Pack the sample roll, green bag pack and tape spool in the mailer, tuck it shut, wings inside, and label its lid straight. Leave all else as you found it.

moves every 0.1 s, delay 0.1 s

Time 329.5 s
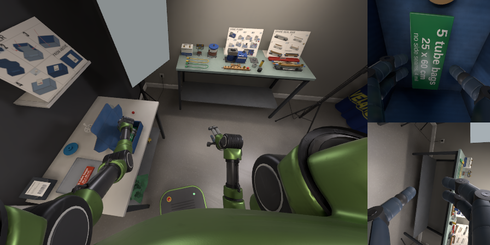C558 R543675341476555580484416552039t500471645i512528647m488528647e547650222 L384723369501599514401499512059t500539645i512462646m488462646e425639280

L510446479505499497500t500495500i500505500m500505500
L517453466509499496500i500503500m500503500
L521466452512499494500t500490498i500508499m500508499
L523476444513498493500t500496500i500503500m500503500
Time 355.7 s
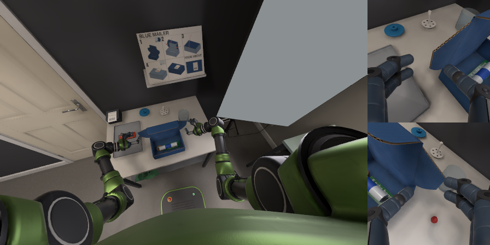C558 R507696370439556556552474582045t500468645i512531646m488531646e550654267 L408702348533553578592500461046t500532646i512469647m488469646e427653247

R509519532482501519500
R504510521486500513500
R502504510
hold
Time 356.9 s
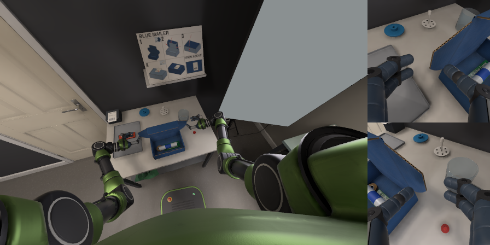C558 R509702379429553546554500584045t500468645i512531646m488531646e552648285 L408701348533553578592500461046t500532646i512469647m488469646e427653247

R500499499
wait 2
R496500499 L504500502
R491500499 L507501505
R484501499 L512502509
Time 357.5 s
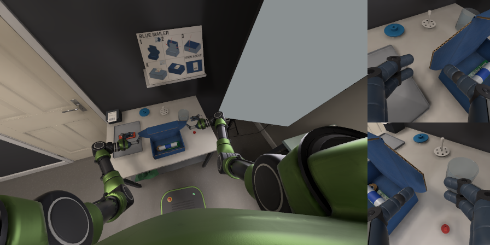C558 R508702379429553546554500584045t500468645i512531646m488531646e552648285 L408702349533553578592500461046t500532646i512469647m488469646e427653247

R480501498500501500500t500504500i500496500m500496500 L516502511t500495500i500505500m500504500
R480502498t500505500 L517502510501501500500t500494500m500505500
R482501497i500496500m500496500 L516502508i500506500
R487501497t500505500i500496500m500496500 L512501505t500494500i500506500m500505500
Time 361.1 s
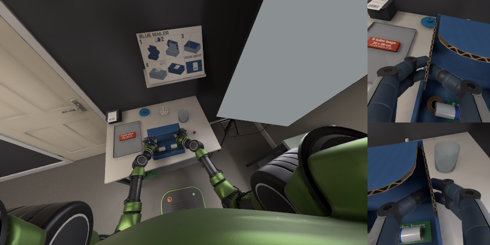C557 R489704360483553583598501519000t500495643i512509646m488512644e554654242 L434704344468553579592499538000t500506643i512493645m488490644e442653210

Ri500479489 Li500520490m500504498
hold
R498500499500500499500 L502501499
R498502495501504500500 L502503496500503500500
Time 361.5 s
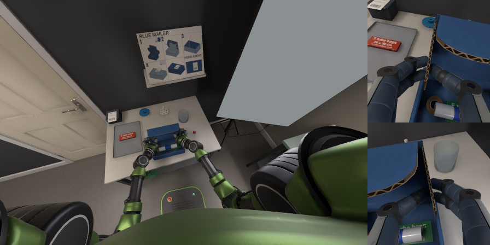C558 R489704360484553583598502518000t500495643i512509646m488512644e554654242 L434704344467552579592499539000t500506643i512493645m488490644e442653210

R498503491502509501500 L503505492501505500500
R497505488502510502500 L504507489502505500500
R497506487502508503500 L505508488503503500500
R498509486504504504500 L506511487505502501500i500521489m500503499
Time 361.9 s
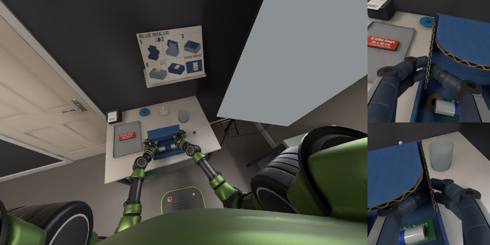C557 R489705358492551586600503508000t500495643i512508646m488512644e555654241 L435705342470551581593498536000t500507643i512493645m488490644e443652209

R501511484506501505500 L507514486506501501500
R502513484506500504500 L506516485507501501500
R503514486506499503500i500478489m500497499 L505516486506501501500
R503516487505498502500 L504517487506502501500
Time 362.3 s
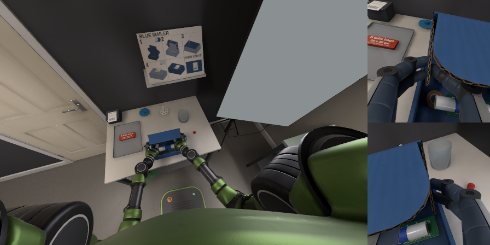C557 R489709353491544589599509506000t500495643i512508646m488512644e558654239 L437710337470543585594496535000t500507643i512493645m488491644e442651205

R503519486505497502500 L504521487505503501500
R504522486506495502500 L503524486505504502500i500521489m500501499
R506523487506493500500 L501525487504506504500
R505520491506492498500 L499522491504507505500
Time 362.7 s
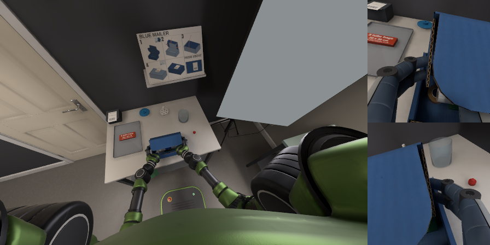C557 R491715348485537592599511512000t500495643i512508646m488512644e559653238 L437717332473536589595495531000t500507643i512493645m488490644e443651205

R503513495 L500514495502506504500
hold
hold
hold
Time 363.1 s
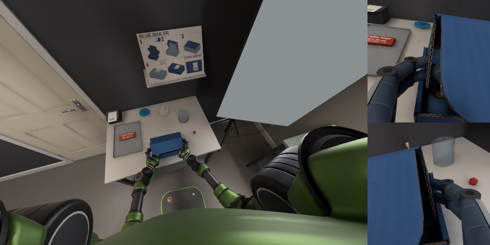C557 R492718347482534592598509516000t500495643i512508646m488512644e558653237 L437720331476533591596498526000t500507643i512493645m488490644e444651206

R499500500t500511494i500482491 L501502501
R500499500500500500500t500504498i500492497m500499500
Rt500499500i500501500m500501500
R500500499t500498500i500502500m500502500
R501501493t500497500i500503500m500503500
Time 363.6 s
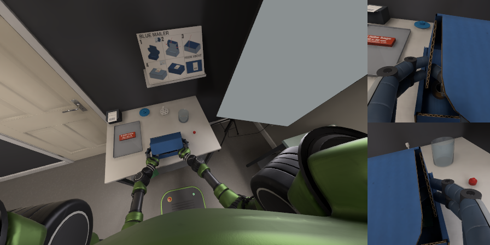C557 R492718347482534592598509516001t500494643i512510646m488514645e559653237 L437720331476533591596498526000t500507643i512493645m488490644e445651206

R504502486t500496500i500503500m500504500
R508504475t500488501i500509500m500510501 Li500521488m500501500
R513505469t500488501i500510499m500511501
R523504470498498498500t500490501i500508500m500507501
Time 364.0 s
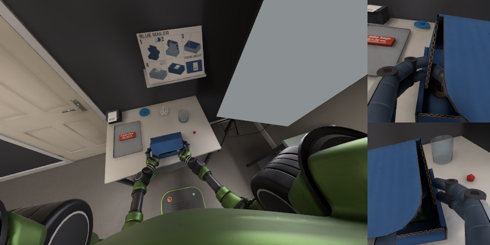C557 R494719341482534592598509516014t500486644i512516646m488520645e561653234 L437720331476533591596498526000t500507643i512493645m488490644e445651206

R531499479497496496500t500501501i500497500m500497501
R534493492495495495500t500502501i500497501m500490501
R532489502494494494500t500503501i500496501m500490501
R530486508493493493500t500502500i500496500m500495500 L501502500
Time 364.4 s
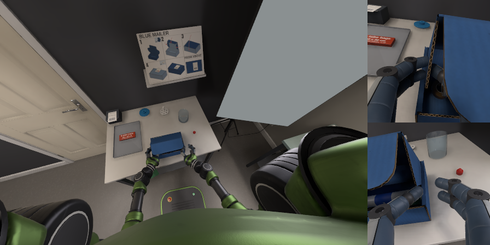C557 R504718335479538590598505521018t500483645i512518647m488519647e563650224 L437720331476533591596498526000t500507643i512493644m488490644e444651206

R522476513490491493500i500498500
R512462518486488494500t500507498i500494498m500496498
R501451523482486495500t500501500i500499500m500498500
R493448526480484495500t500505498i500495498m500495498
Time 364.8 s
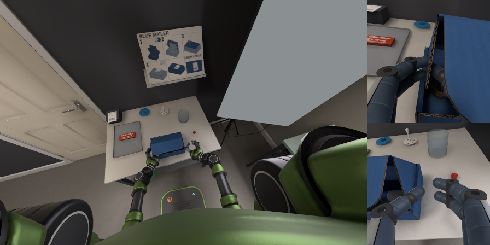C557 R510706340469554579594502535009t500487644i512513646m488514646e552650221 L437720331476533591597498526000t500507643i512494644m488490644e445651207

R478457527481484494500t500497501i500501501m500500501
R463472526483484494500t500498501
R449488524486484494500i500502501
R443501521488486495500
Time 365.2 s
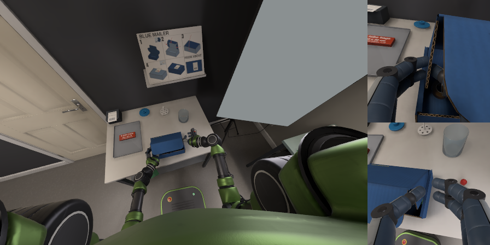C557 R499695349461571559586505551011t500486645i512514647m488514647e551654240 L437720331476534591596498526000t500507643i512493644m488490644e444651206

R441507519489487495500 Li500522488m500500501
R441510518490487495500
R442511517491487495500
R443512516491487496500 Lt500487494i500521489m500508496
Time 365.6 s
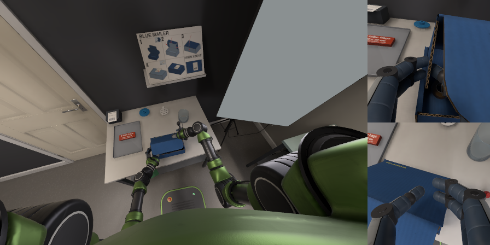C557 R481698354458579544578506562011t500485645i512514647m488514647e548655256 L437720331476534591596498526000t500507643i512494644m488490645e445651206

R450513509492490497500
R460515499494493498500
R472516489497496499500
R483516484 Lt500488494i500519490m500505497
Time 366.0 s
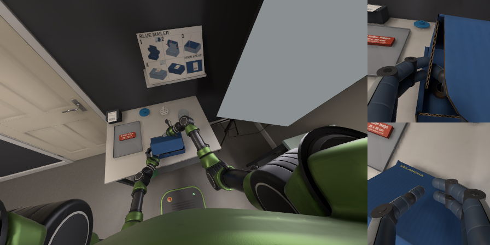C558 R463704356457585532570509570011t500485645i512514647m488514647e538652273 L438720330476534591597498526000t500507644i512494644m488491644e445651205

R490513483500499500500 L501500498t500494498i500509496m500502499
R494510486 L500499498501500500500t500501500i500499500m500499500
R496506491 L500498498t500502500i500498500m500498500
L500499498t500503499i500497500m500497500
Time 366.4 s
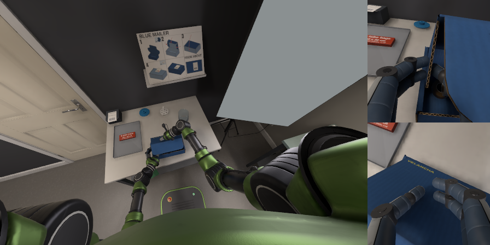C558 R460708351457585531570509571011t500485645i512514647m488514647e538652272 L437720330476533591596498526000t500509644i512493645m488491644e445651206

L501499493t500503499i500496500m500496500
L503500486t500510501i500490501m500491502
L505501475t500510501i500490501
L507501464t500508502
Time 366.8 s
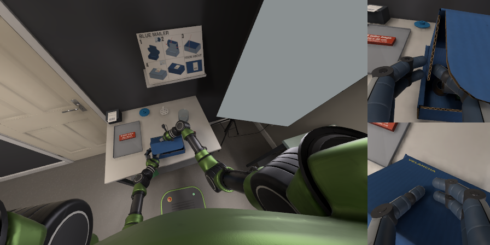C558 R459709350457585531570509571011t500485645i512514647m488514647e538652271 L438720327476533591597498526013t500515644i512486645m488485645e445651204

Rt500499500 L511498455497502500500t500504501i500495501m500496501
L516493449494504500500t500500501i500500501m500500501
L524480457490509500500t500496500i500503501m500503501
L531466472487513500500t500495500
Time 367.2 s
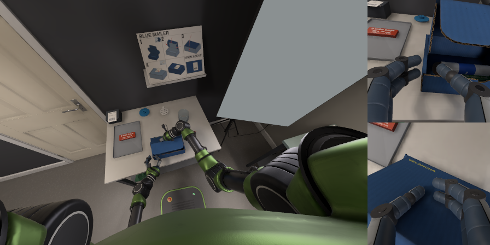C558 R459709351457585531570509571012t500485645i512514647m488514647e538652271 L444718310481539590598499521022t500520645i512481647m488481647e447644188

R501500499 L535455491485517500500t500495500i500505500m500505500
L537451504485519499500t500496499i500503499m500503499
L538457518485521500500t500499500i500501500m500501500
Rm500500499 L538467530485522501500i500501500m500501500
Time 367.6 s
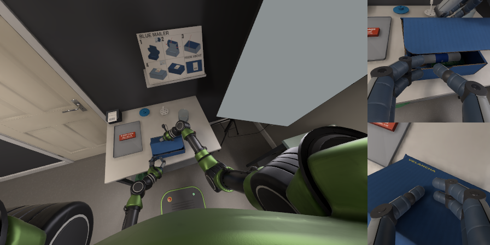C557 R459709351457585531570509571012t500485645i512514647m488514647e538652272 L455704309498553585600500502013t500515645i512485646m488485646e444641182

L533485534488519501500
L525501529492512501500
Rt500500501 L517511520496506500500
L511512512
